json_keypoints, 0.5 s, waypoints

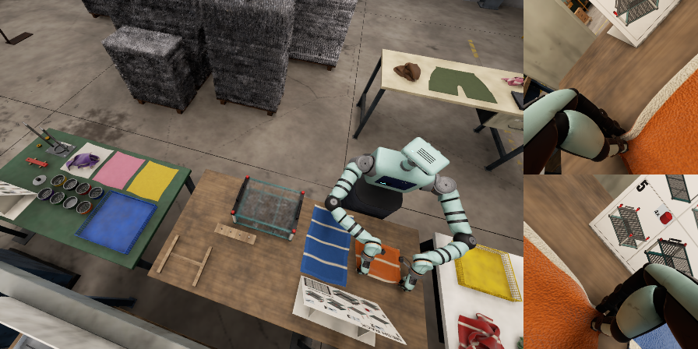R 647 -91 827, 0 0 -100, 100 1 0, 1, tips 13 25 105, 18 40 105, 2 37 105. L 654 129 825, 0 0 -100, -100 -1 0, 0, tips 13 -30 105, 18 -42 106, 2 -39 106. Base. Camera 1001 -597 2125, -51 -15 -85, -31 95 2
{"right": {"points": [647.4, -91.5, 947.2, 636.2, -91.1, 827.3, 657.5, -91.0, 827.2], "thumb": [13.4, 25.0, 104.6], "index": [17.7, 40.5, 104.9], "middle": [2.4, 37.4, 104.8]}, "left": {"points": [654.1, 129.1, 945.1, 643.5, 129.1, 825.1, 663.5, 129.3, 825.0], "thumb": [12.5, -29.8, 105.2], "index": [18.2, -42.2, 105.5], "middle": [2.0, -39.3, 105.7]}, "base": [0.0, 0.0, 0.000]}

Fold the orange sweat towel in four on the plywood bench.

{"right": {"points": [651.0, -91.6, 945.5, 640.9, -91.2, 825.5, 660.9, -91.1, 825.5], "thumb": [13.9, 39.0, 100.1], "index": [16.7, 36.0, 101.9], "middle": [2.9, 39.9, 103.8]}, "left": {"points": [657.8, 129.0, 943.3, 647.4, 129.0, 823.3, 667.9, 129.2, 823.3], "thumb": [14.0, -42.8, 99.7], "index": [17.2, -36.7, 102.5], "middle": [3.6, -40.3, 104.2]}, "base": [0.0, 0.1, 0.000]}
